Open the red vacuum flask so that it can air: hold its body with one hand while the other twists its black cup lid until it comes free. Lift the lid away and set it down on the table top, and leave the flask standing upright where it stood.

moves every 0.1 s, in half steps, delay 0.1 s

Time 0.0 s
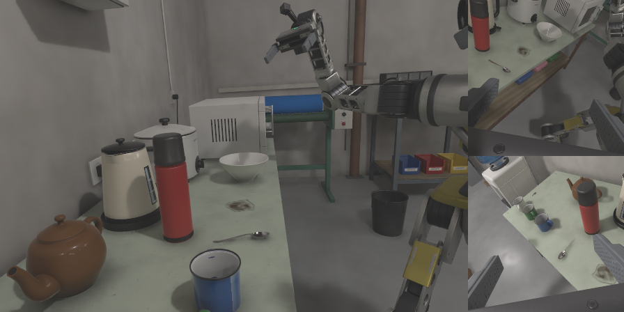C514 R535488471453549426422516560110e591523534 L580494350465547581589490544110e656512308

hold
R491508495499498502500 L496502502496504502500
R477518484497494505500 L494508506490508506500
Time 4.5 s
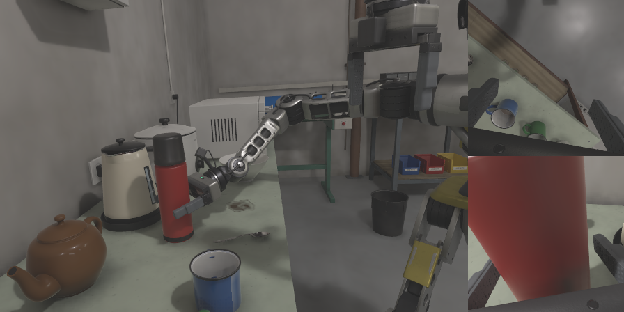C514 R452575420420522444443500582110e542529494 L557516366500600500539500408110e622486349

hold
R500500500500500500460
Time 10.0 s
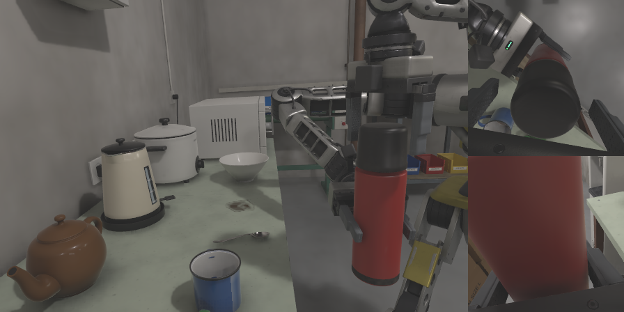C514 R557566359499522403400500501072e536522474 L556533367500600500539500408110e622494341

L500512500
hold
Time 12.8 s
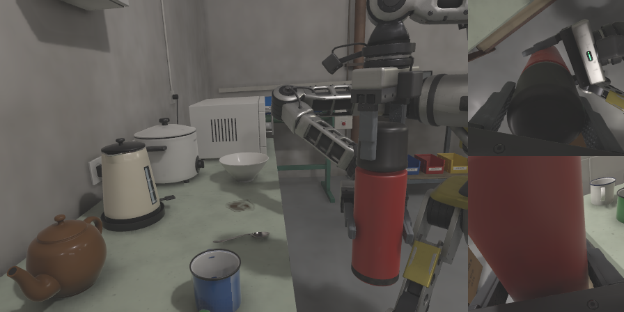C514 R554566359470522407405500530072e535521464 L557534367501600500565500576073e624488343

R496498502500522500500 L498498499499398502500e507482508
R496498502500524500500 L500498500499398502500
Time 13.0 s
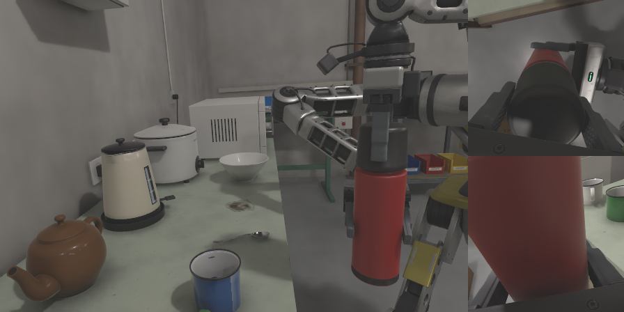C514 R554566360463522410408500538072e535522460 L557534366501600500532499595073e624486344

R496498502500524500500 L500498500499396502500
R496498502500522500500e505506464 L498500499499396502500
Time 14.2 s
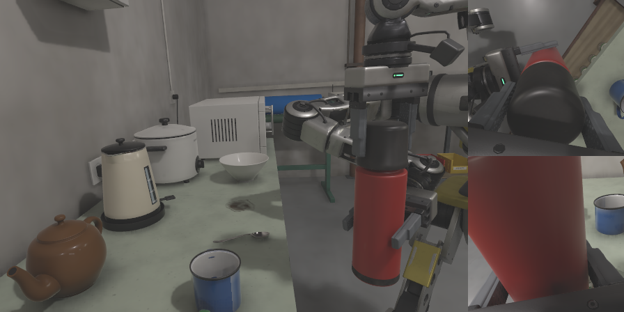C514 R551566362423522440439500579072e540531437 L557534366500600501410501457073e627477353

R497496505500516500500 L499496502499398502500
R500498504500512500500 L500494500500404500500
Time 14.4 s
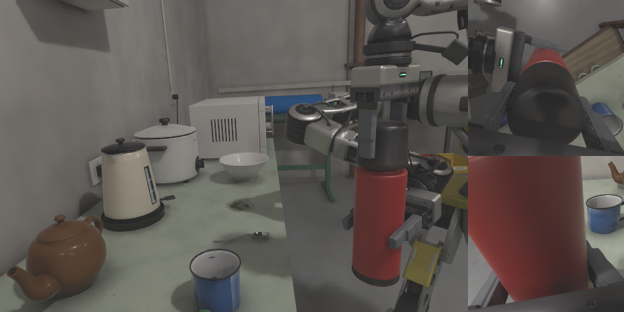C514 R550566362419522445444500583072e541532435 L557533367500600500433500426073e628475356

R499500502500508500500 L498492499500420500500
R500500500500504500500 L498486499500440500500
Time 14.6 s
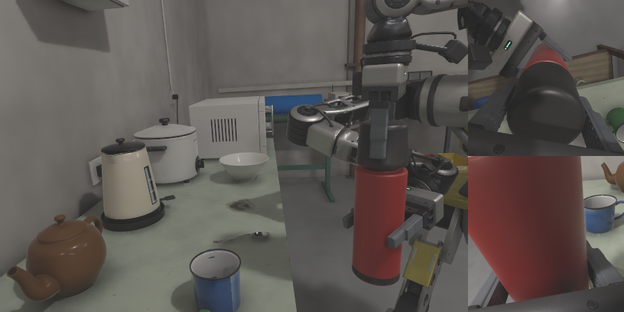C514 R550566362418523447446500584072e541532434 L556533367500600500453500412073e628474357

L500490500500468500500
hold
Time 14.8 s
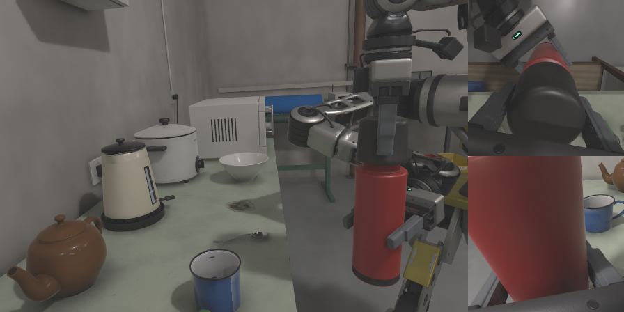C514 R550566362417522448447500585072e541533433 L556531366500600500472500404073e628474359

L502500501
hold
hold
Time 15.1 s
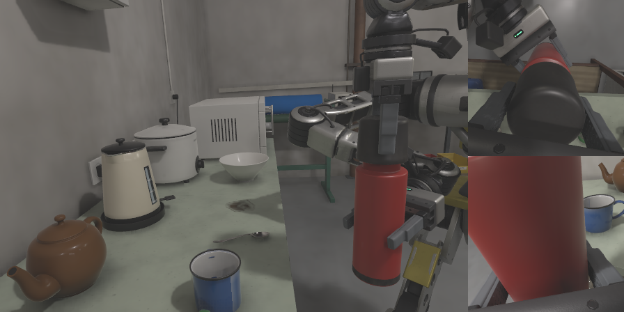C514 R550566362417522448447500585072e541533433 L556531367500600500472500404073e628473359

L500508500500500500500
L500514500500500500523
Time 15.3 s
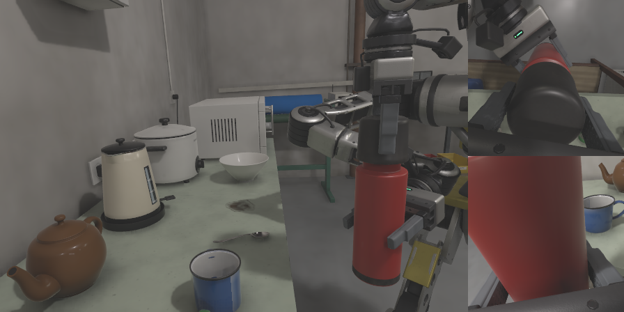C514 R550566362417522448447500585072e541533433 L556531367500600500472500404073e628473358

L500510500
hold
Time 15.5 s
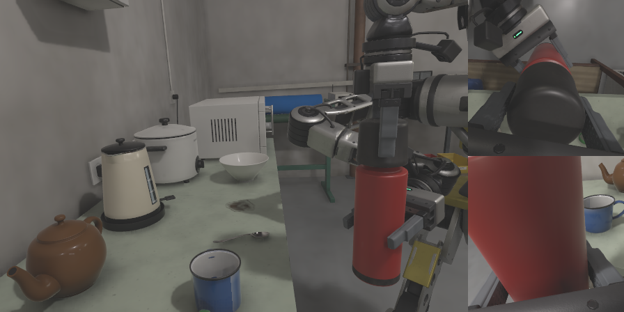C514 R550566362417522448447500585072e541533433 L556533367500600500472500404096e628474358

hold
L500496500
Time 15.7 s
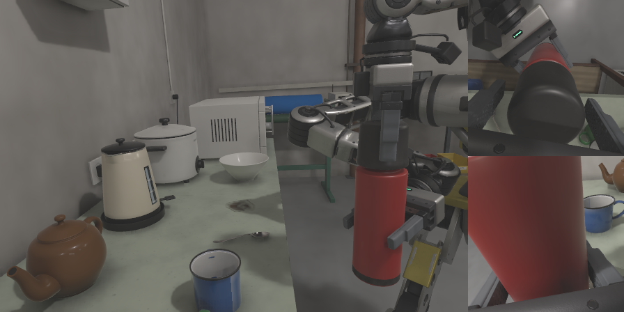C514 R550566362417522448447500585072e541533433 L556533367500600500472500404096e628474358

L500476500
R496498502 L502450501
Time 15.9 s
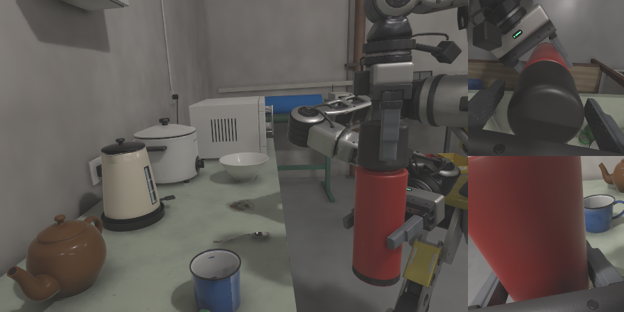C514 R550566362417522448447500585072e541533433 L556531366500600500472500404096e628474359

R482498511 L502430501
R464498523 L502422501499500502500
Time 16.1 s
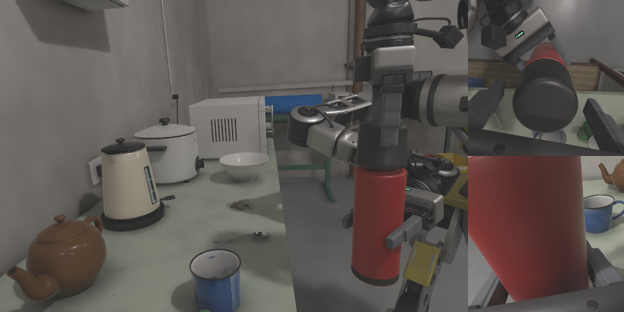C514 R549566363417522448447500585072e541532435 L557524366500600500472500404096e628473360

R440496537e476476567 L502424501500500512500
R420496547e472466590 L504430500500500523500
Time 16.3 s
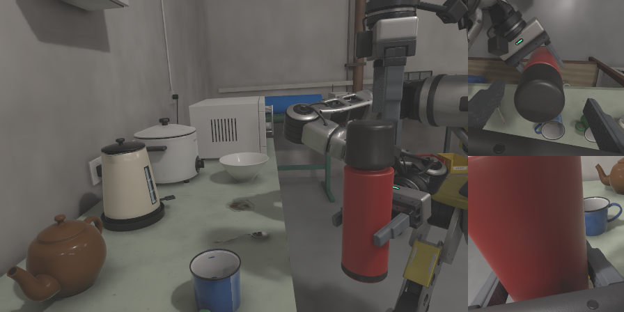C514 R542566367417522448447500585072e538530442 L557515367496600500472499404096e630471361

R409496554500498500500 L515436497500500532500e574442487
R403496560 L523446497501500535500
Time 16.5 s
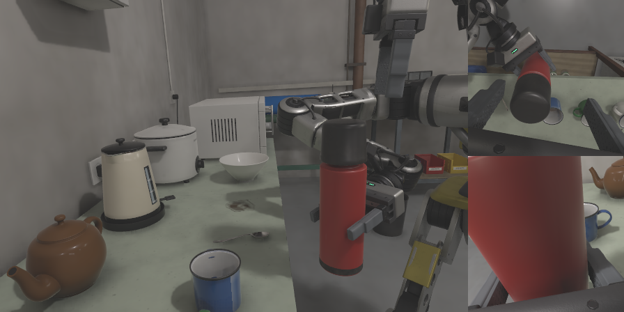C514 R532566373418522448446500584072e535526454 L558508366485599500472496404096e638465360

R401494561 L523456500500500532500
R399496560 L516470500500500523500
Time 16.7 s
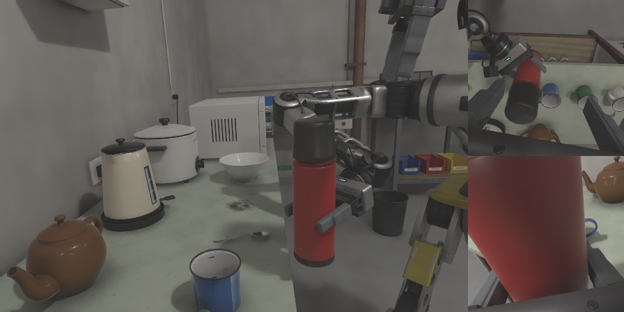C514 R521566379418522447446500584072e535524466 L561503366472596500473492404096e647459357

R398496562 L507484500500500512500
R398496562500498500500
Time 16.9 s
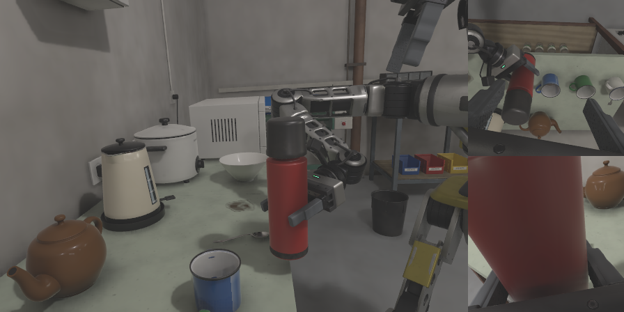C514 R510565386418523447446500584072e536523478 L561501366467594500474491404096e651458357

R399496560
R399498560e523492564
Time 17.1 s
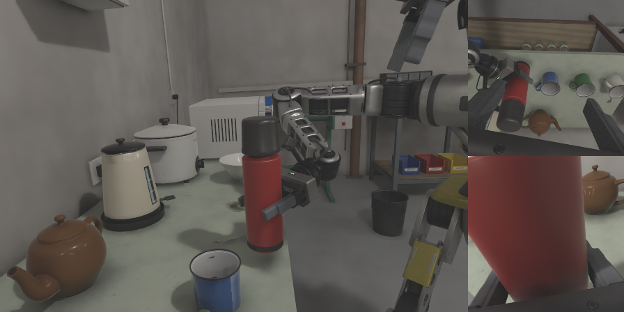C514 R499565393419523446445500583072e539522487 L561501366467594500474491404096e651458357

R399498560e521494549
R400498558e518498540 Le502498508
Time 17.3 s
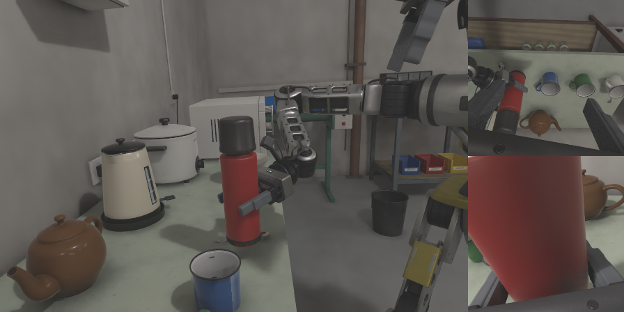C514 R487565399419523446445500583072e541521493 L561501366467594500474491404096e651458357

R401500561500498500500e514506531
R399500560e510504522
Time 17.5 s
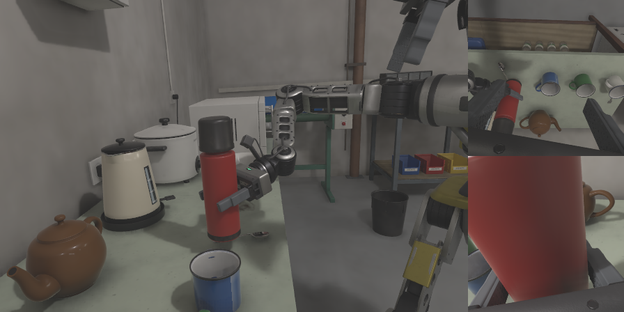C514 R476565406419523446444500583072e543522497 L561501366467594500473491404096e651457358

R400504558e502506508
R405506554499500502500e499510497 Le500500500
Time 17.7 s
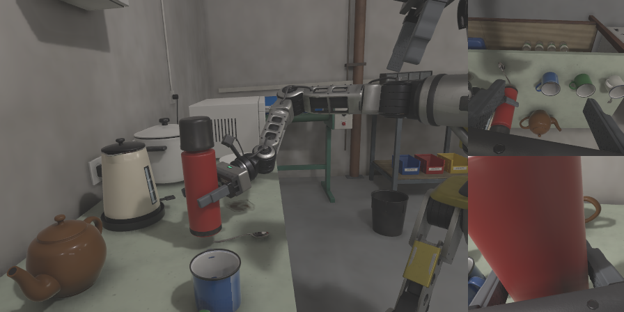C514 R465566412419523445444500583072e544522498 L561501366467594500473491404096e651457358

R420508547499498502500
R439514534
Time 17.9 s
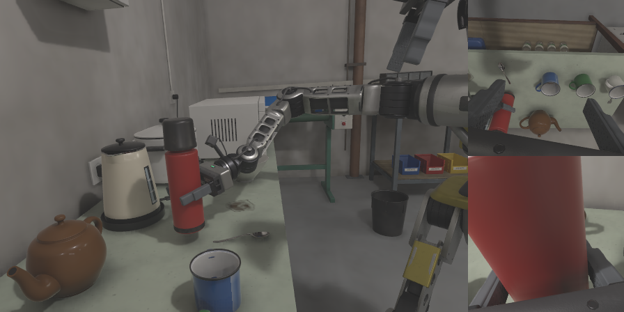C514 R456567418420522445443500582072e544524497 L561501366467594500473491404096e651457358

R467524518
R491532504
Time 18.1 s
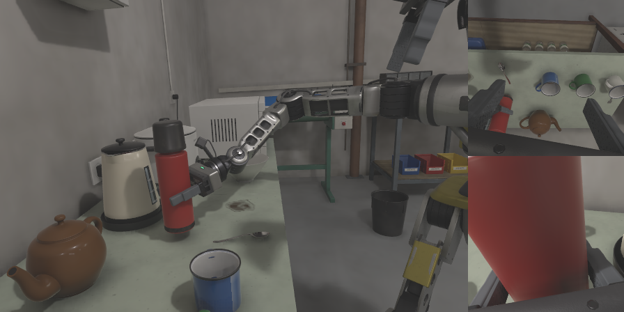C514 R452569420420522444443500582072e543525497 L561501366467594500473491404096e651457358

R501530498
R501522498
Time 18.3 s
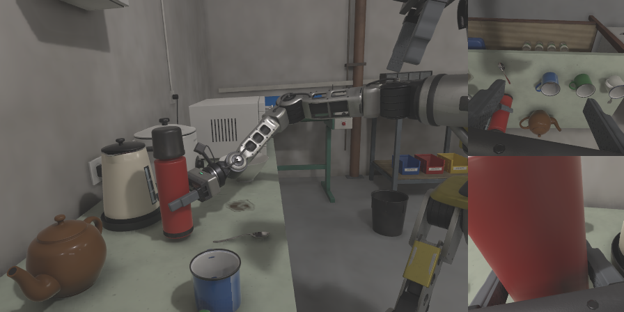C514 R452574421420522445443500582072e543528495 L561501366467594500473491404096e651457358

R501512498
L502500501
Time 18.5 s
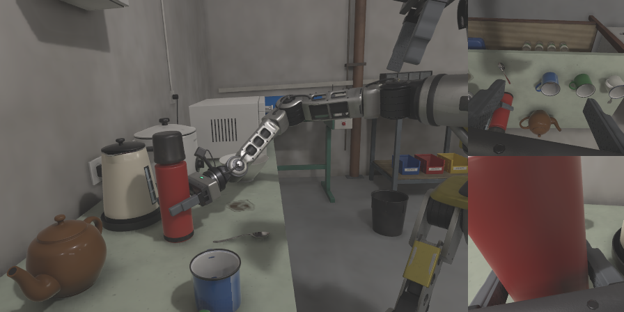C514 R452575420420522445443500582072e543529495 L561501366467594500473491404096e651457358

hold
hold
R500498500
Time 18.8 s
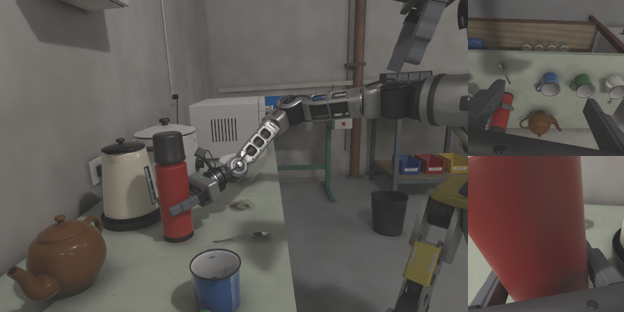C514 R452575420420522445443500582072e543529495 L562501366467594500473491404096e651457358

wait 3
R500500500500500500538
hold
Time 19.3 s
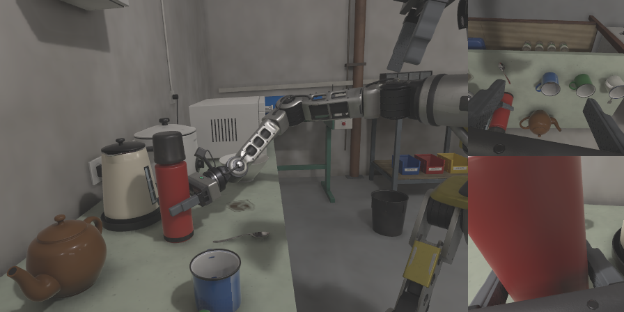C514 R452575420420522445443500582075e543529495 L562501366467594500473491404096e651457358

hold
hold
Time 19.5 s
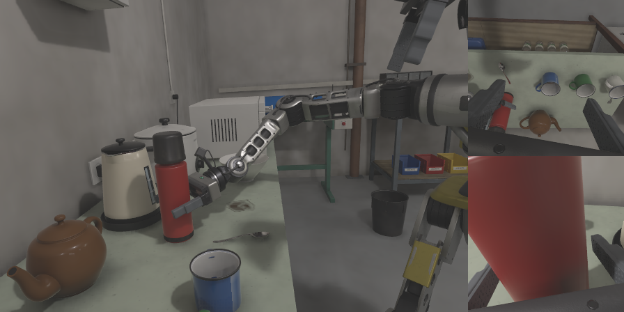C514 R452575420420522445443500582110e543529495 L562501366467594500474491404096e651457358

hold
R502494501500504500500
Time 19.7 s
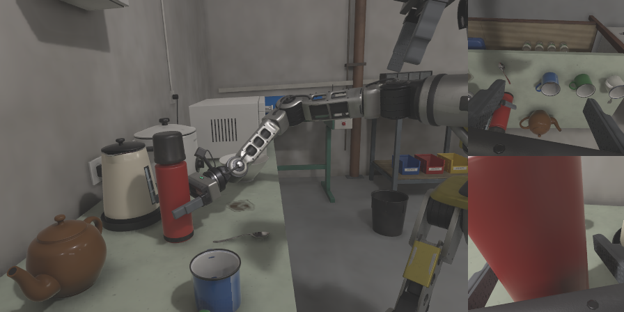C514 R452575420420522445443500582110e543529495 L562501366467594500473491404096e651457358

R505488503500510500500
R508476507501520498500
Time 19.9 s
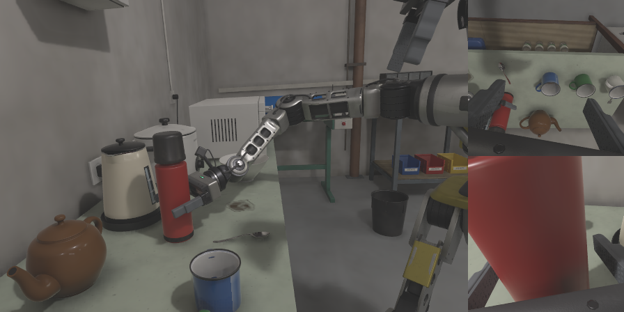C514 R452573421418522447446500584110e543528495 L562501366467594500473491404096e651457358

R512462511502530497500
R513450514503538490500
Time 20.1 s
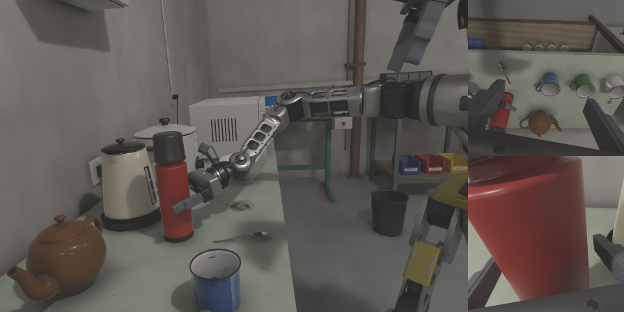C514 R453569422413523457456500590110e543524495 L562501366467594500473491404096e651457358

R513446514504540481500
R508444509503536474500
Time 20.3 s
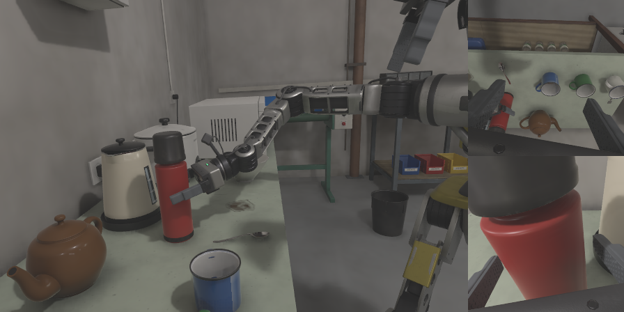C514 R455563423409529471470501595110e542520495 L562501366467594500473491404096e651457358

R503444506503530467500
R498446503504524461500
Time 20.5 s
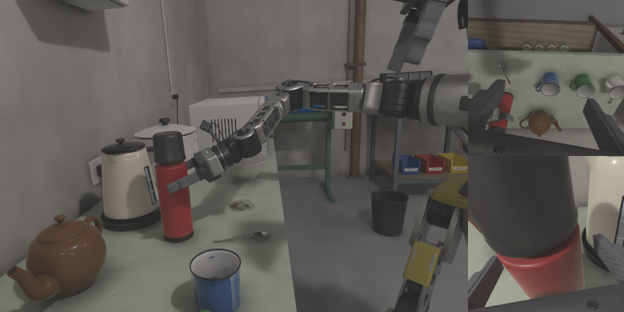C514 R455557424410540482481503598110e542515493 L562501366467594500473491404096e651457358

R495446501506520457500e492458466
R493450500508516458500e490464457
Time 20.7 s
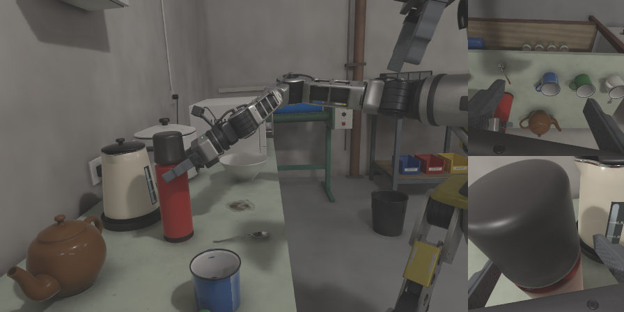C514 R455553425414550488488504599110e541513491 L562501366467594500474491404096e651457358

R492456498507512463500
R492464498505508471500
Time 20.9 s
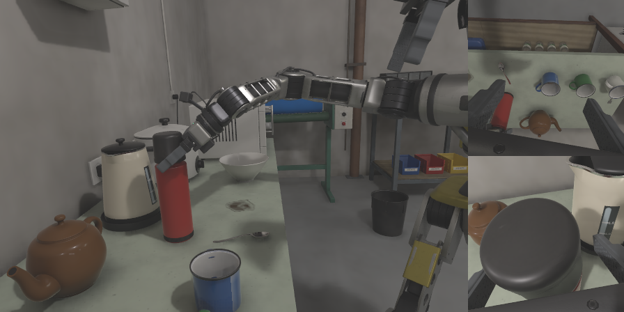C514 R454546425425566495495502600110e540507484 L562501366467594500473491404096e651457358

R492472498504506477460
R496484500502504488460
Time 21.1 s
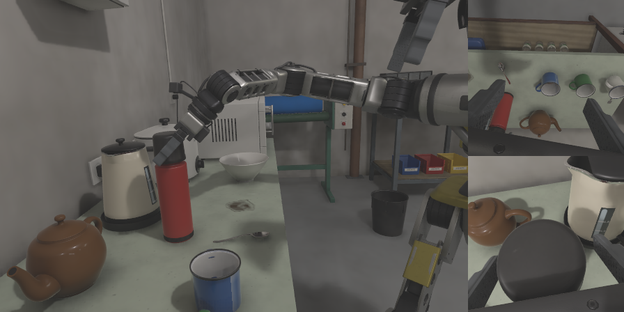C514 R453543425431572498497501600091e539505480 L562501366467594500474491404096e651457358

R498496499502502497460
R500500500500500500490
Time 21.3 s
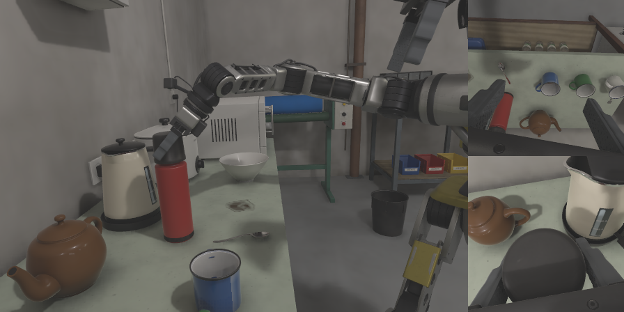C514 R453542424432573498498500600071e539504478 L562501366467594500474491404096e651457358

R500500500500500500490
R500500500500500500490
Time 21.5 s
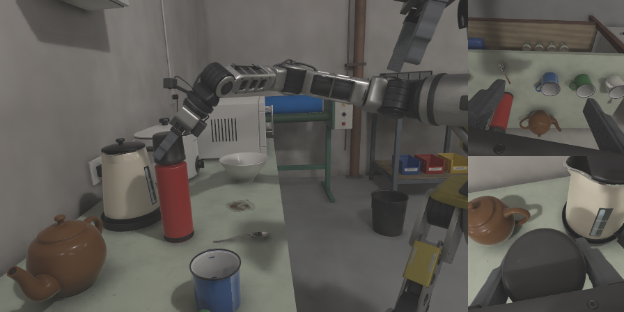C514 R453542424432573498498500600071e539504478 L562501366467594500473491404096e651457358

hold
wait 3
R500480500
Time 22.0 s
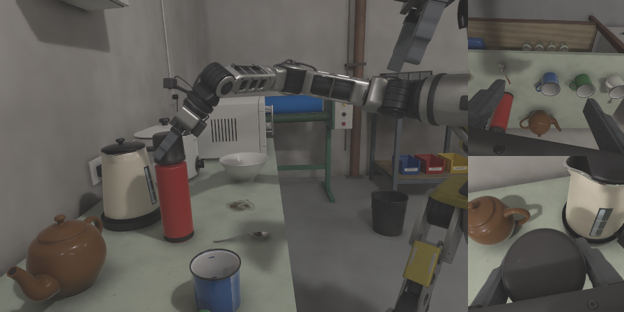C514 R453542424432573498498500600071e539504478 L562501366467594500473491404096e651457358

R500460500
R501442498
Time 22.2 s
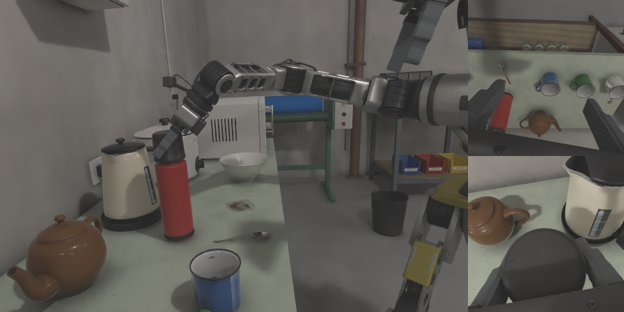C514 R452539424432574498498500600071e539503478 L561501366467595500473491404096e651457358

R503438499
R500440500
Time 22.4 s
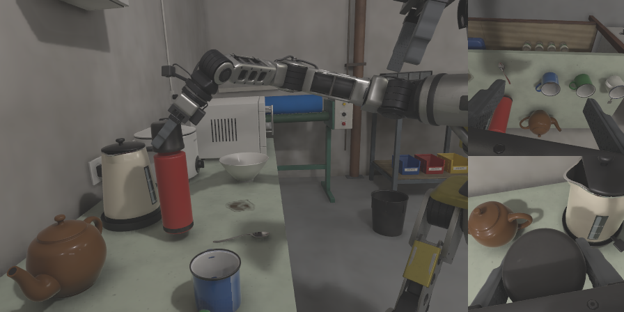C514 R453532424432573498498500600071e539501477 L562501366467594500474491404096e651457358

R502446501
R515454506500494500500e509480512
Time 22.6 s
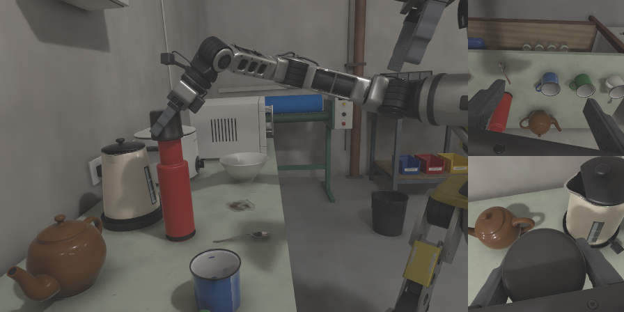C514 R453526424432573498498501600071e540499476 L562501366467594500473491404096e651457358

R533468514503486499500
R557494526501480498500
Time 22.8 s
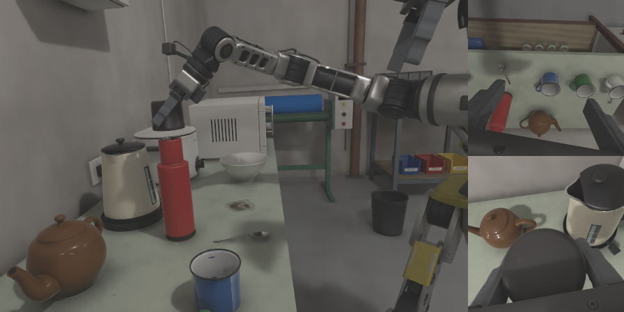C514 R456522426432573495493500600071e541498480 L562501366467594500473491404096e651457358

R573522530499476497500
R578558533499476497500
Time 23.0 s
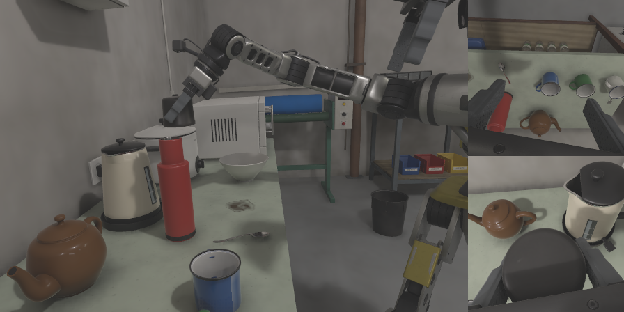C514 R462523428433574491486500599071e542499485 L562501366467594500473491404096e651457358

R574586531501478498500
R561606526500480500500
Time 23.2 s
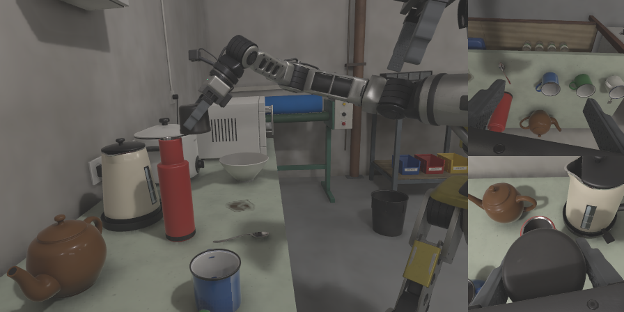C514 R472532432434574484475500597071e547508500 L562501366467594500473491404096e651457358

R548616521498484499500
R538622515498486499500
